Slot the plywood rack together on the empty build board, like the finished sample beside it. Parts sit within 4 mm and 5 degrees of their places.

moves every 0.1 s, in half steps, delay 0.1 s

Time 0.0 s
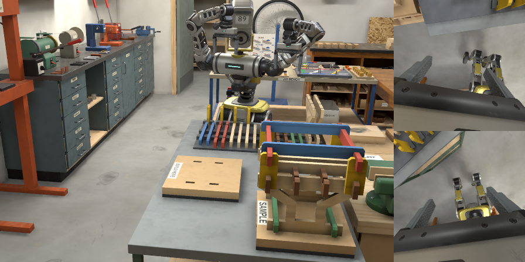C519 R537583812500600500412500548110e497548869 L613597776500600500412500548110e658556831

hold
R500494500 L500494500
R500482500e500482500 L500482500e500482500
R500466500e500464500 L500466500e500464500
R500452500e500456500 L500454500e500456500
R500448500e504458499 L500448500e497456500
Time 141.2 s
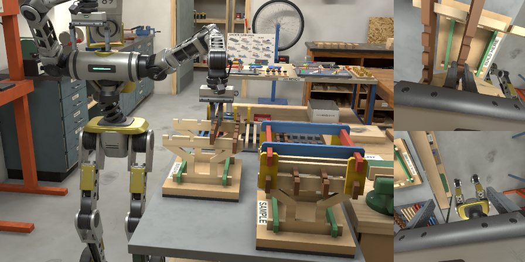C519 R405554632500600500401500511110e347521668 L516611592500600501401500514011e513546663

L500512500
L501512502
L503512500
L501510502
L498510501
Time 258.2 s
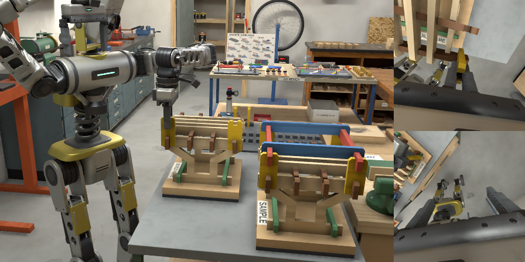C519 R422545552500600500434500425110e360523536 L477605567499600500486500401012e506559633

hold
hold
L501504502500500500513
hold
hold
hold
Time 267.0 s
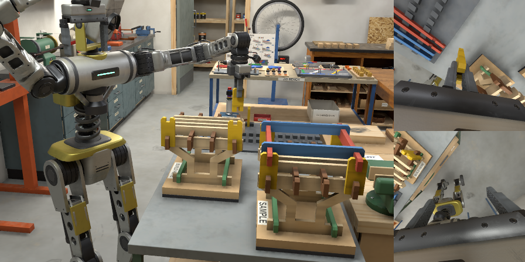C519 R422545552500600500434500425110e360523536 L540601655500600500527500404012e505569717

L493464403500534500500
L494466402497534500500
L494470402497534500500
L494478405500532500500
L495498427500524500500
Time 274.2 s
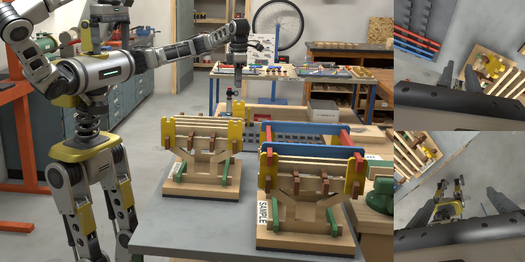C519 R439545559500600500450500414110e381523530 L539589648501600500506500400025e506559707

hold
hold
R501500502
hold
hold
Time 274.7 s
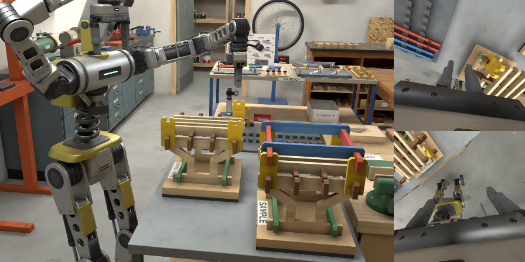C519 R438545558500600500449500414110e381523530 L539589648501600500505500400025e506559707

hold
L506512529500502497540
L513526560499504496500
L516534586499504496500
L520538596500504494500
L521542601499506493500
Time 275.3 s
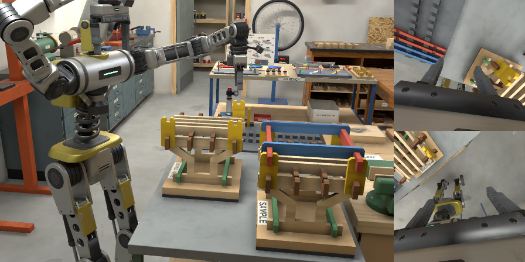C519 R438545558500600500449500414110e381523530 L541594659504600500503500400065e502563717

L521542601501506492500
L521540601502506493500
L521540601500506494500
L521542601499504493500
L521542601501504492500
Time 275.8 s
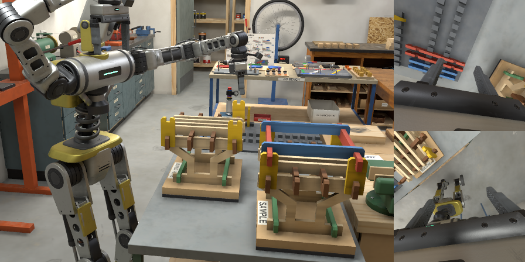C519 R438545558500600500449500414110e381523530 L547605687510599499497500400065e490569734

L521540601501506492500
L521540601499506493500
L521542601500504494500
L521542601500504494500
L520540599501506492500
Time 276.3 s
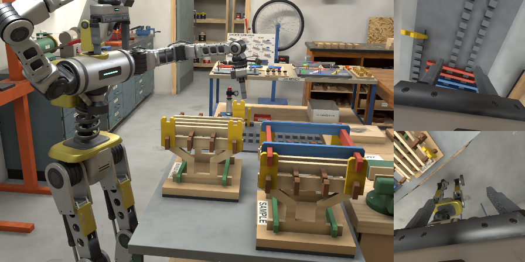C519 R438545558500600500449500414110e381523530 L554618717517598498492499400065e477572744

L520540599501506492500
L521540601501506492500
L521540598499506493500
L517534581500504494500
L513524560502502496500
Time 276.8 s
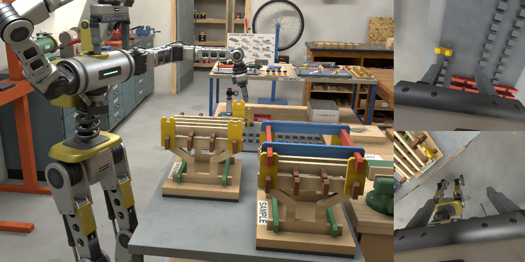C519 R438545558500600500449500414110e381523530 L560629744524597496487499401065e475573746

L506512532500502497500
L502504509
hold
hold
hold
hold
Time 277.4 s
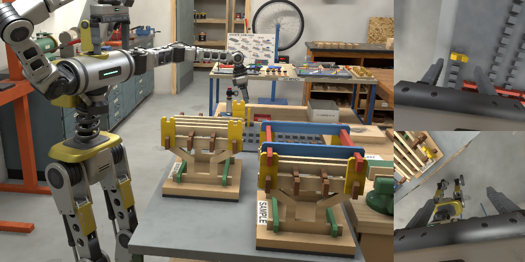C519 R438545558500600500449500414110e381523530 L561631750526597496486500401065e476573745

L502500499
hold
L500500497
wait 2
L504518502500500500492
L510536502
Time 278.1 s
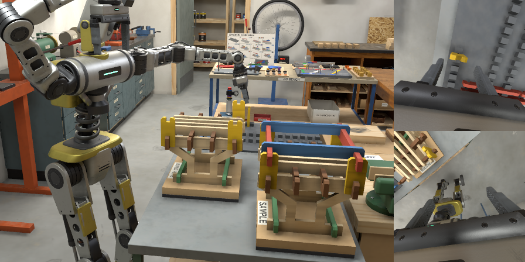C519 R438545558500600500449500414110e381523530 L561632750526597496486500401064e476573745

L513542502
L511538501
L508534501502500499500
L507532499
L507532499
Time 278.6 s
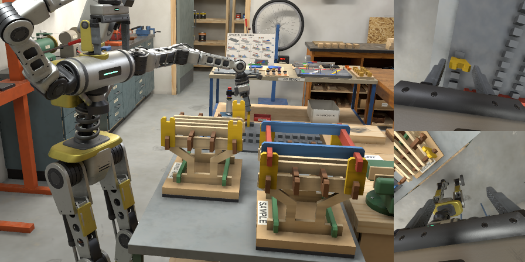C519 R438545558500600500449500414110e381523530 L564642750526596496486500401057e480574743

L507528499
L506516498
hold
hold
L498500501500500500460
L500500500500500500460
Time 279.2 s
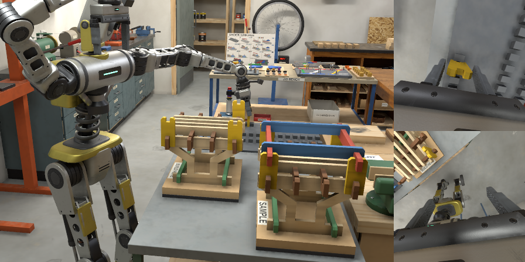C519 R438545558500600500449500414110e381523530 L566647750526596497486500401057e482575741

L500500500500500500460
L500500500500500500490
L500500500500500500490
L500500500500500500490
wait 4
L497468497
L491438487500504500500
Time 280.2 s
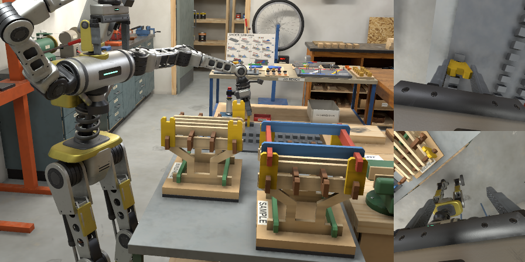C519 R439545558500600500449500414110e381523530 L565644749526596497486500401043e481575741

L473436457500516500500
L456450424500526500500
L447458411500532500500
L444462408498534501500
L443464407498534501500
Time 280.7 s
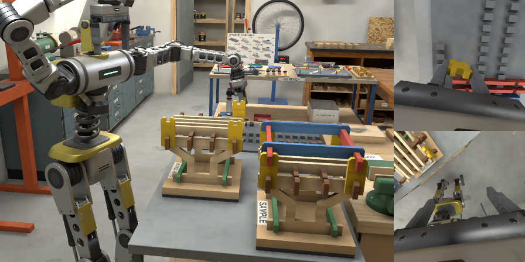C519 R438545558500600500449500414110e381523530 L554630731525596491463501407043e469572749

L443464407500534503500e474500512
L441464408500534503500e484506509
L443464407498534501500
L443464407498534501500
L442464405498534501500
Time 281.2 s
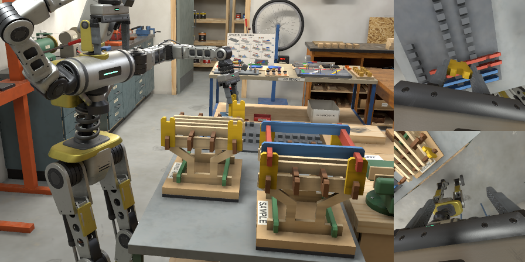C519 R438545558500600500449500414110e381523530 L540621709521597485439501421043e464572751

L443462407498532501500
L443462407498532501500
L443464407498534501500
L441464408498534501500
L443462409498534501500
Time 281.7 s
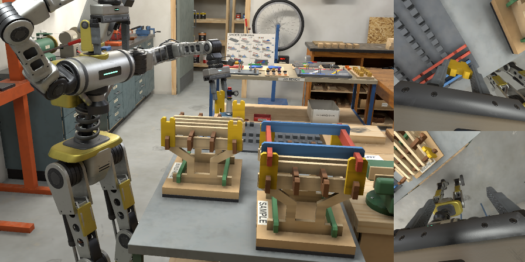C519 R438545558500600500449500414110e381523530 L522610681514597478416501446043e470571748

L443462409500534500500
L443464409501534502500
L443464409501532502500
L443462409498532501500e568486444
L443462409498534501500
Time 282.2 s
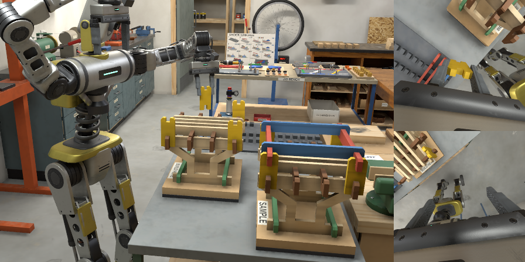C519 R438545558500600500449500414110e381523530 L506600656507597476403500475043e487570737

L443464409498534501500
L443466409498532501500
L441470408500532500500
L444478411500532500500e551468406
L457496432498526501500e532482430
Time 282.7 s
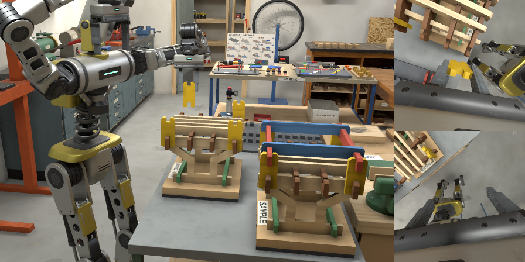C519 R438545558500600500449500414110e381523530 L491592634500597475400501503043e502565717

L473512457498516501500e518498460
L487514482
L496506495500502500500
hold
hold
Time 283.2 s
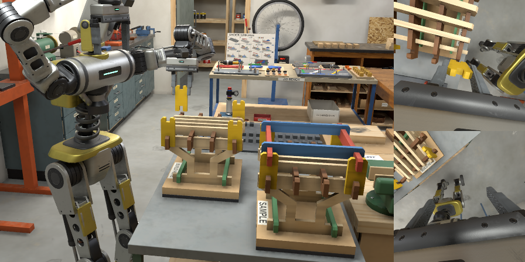C519 R438545558500600500449500414110e381523530 L486593626496597475401500514043e507562706

hold
hold
hold
L501500502
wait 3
L498504501499500498500
L497508500
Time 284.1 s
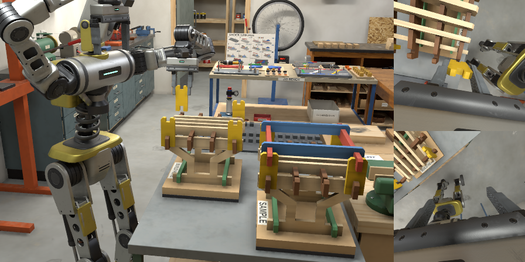C519 R438545558500600500449500414110e381523530 L486593626497597475401500514043e507562706

L499510498497500500500
L500512500
L501512502
L500510500
L499510498
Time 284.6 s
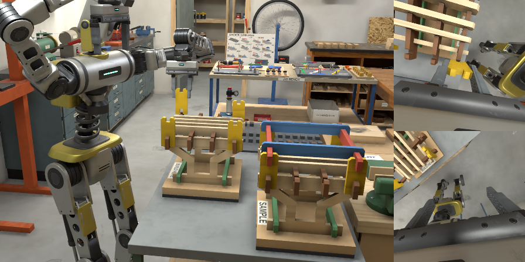C519 R438545558500600500449500414110e381523530 L486596626497596473401501514043e507564707

L500512500
L500514500
L500514500
L500514500
L500516500
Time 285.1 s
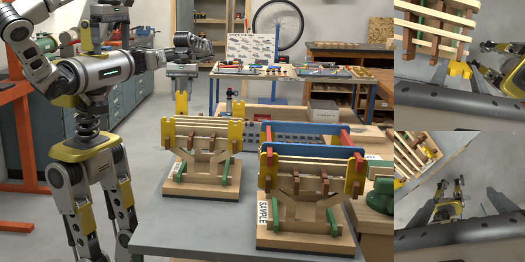C519 R438545558500600500449500414110e381523530 L486599626497596473401501514043e507565708

L500516500
L500514500
L500514500
L500516500
L500516500
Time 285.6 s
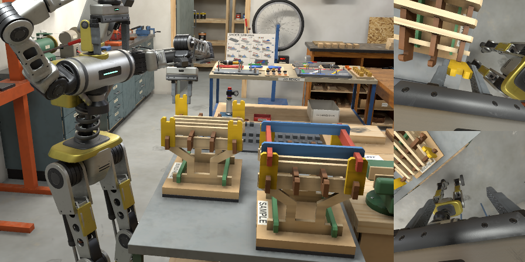C519 R438545558500600500449500414110e381523530 L486602626497596473401501514043e507567708

L500516500
L500516500
L500514500
L500510500
hold
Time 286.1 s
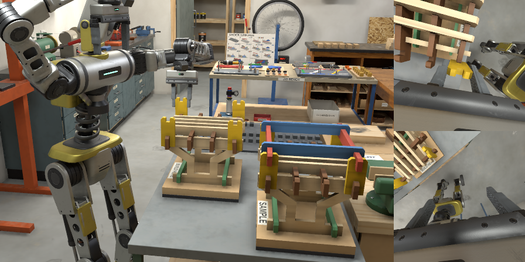C519 R438545558500600500449500414110e381523530 L486605626497596473401501514043e507568708

hold
hold
L500500500
hold
hold
hold
L500500500500500500514
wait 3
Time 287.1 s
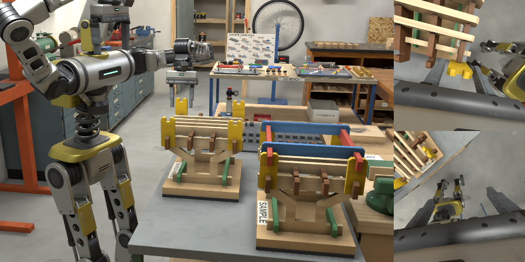C519 R438545558500600500449500414110e381523530 L486605626497596473401501514057e507568708

L500490500
L500464500
L504444507
L512444526503502500500
L522466550506502500500
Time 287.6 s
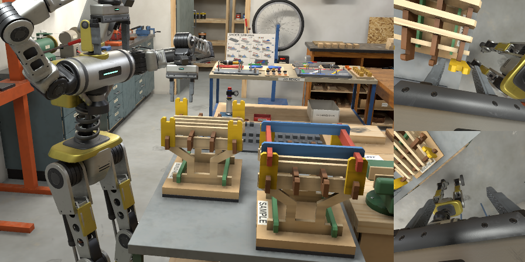C519 R438545558500600500449500414110e381523530 L486598627497596473401501514057e507565708

L532508570507500499500
L538544581507500499500
L538558584509500498500
L539558582509500498476
L538558581508500501500
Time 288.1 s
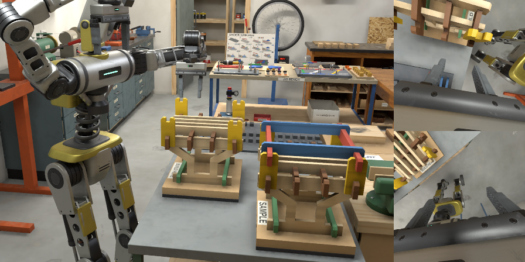C519 R438545558500600500449500414110e381523530 L495601645498598479401501514057e497569725

L537558582508500501500
L537558582509500498500
L538558581509500498500
L538558581509500498500
L538558581509500498500
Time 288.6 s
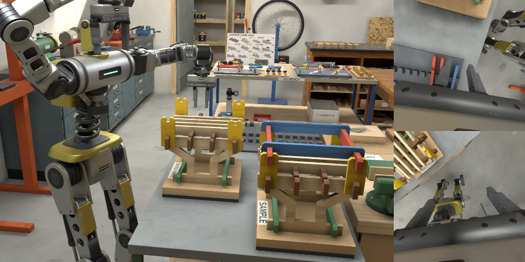C519 R438545558500600500449500414110e381523530 L505617667498599487401500515033e481572742

L538558581507500499500
L538558581507500499500
L538556584509500498500e473498515
L537556582509500498500e481504511
L538556581507500499500
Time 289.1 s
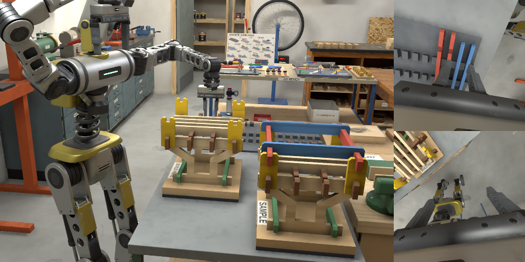C519 R438545558500600500449500414110e381523530 L516633690499600494401500515033e470571748

L536552575507500499500
L528544560507500499500
L520530541
L509514519
hold
